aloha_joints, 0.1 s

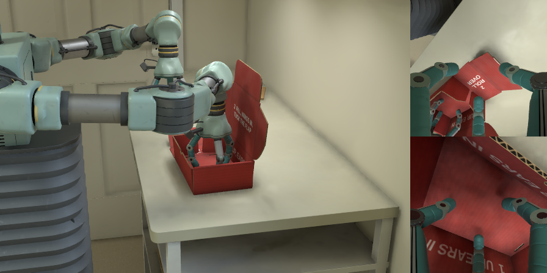R joints 87 11 -90 76 -127 108 118, 553 -20 31, -1 0 -100, -5 100 0, 78, tips 0 -47 146, 41 24 147, -40 23 147. L joints 81 48 -66 106 -132 128 90, 476 238 119, -2 -13 -99, 20 97 -14, 69, tips 0 43 147, 36 -21 147, -37 -21 147. Torso joints 335. Base. Camera 257 -1328 641, 19 91 -37, 98 -21 0
[1.416, 0.843, -1.156, 1.849, -2.297, 2.229, 1.572, 0.49, 0.000, 0.043, 0.147, 0.036, -0.021, 0.147, -0.037, -0.021, 0.147, 1.515, 0.197, -1.572, 1.329, -2.221, 1.879, 2.056, 0.55, 0.000, -0.047, 0.146, 0.041, 0.024, 0.147, -0.040, 0.023, 0.147, 0.335, 0.000, 0.000, 0.000]

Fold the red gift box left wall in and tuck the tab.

[1.348, 0.907, -1.132, 1.686, -2.322, 2.154, 1.603, 0.49, 0.000, 0.044, 0.147, 0.037, -0.021, 0.147, -0.037, -0.021, 0.147, 1.480, 0.197, -1.578, 1.322, -2.237, 1.848, 2.065, 0.55, 0.000, -0.047, 0.147, 0.041, 0.024, 0.147, -0.041, 0.024, 0.147, 0.335, 0.000, 0.000, 0.000]
